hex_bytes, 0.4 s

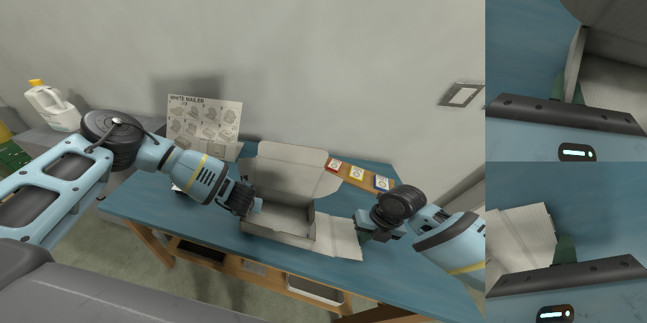R 397 549 237, 0 100 -1, 96 0 -28, 0. L 19 542 359, 12 88 46, 96 0 -27, 9. Base. Camera 563, 0 66 75, 100 0 0

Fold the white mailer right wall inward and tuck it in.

8036A4626800800800FFF800800800800800800FFF800800800
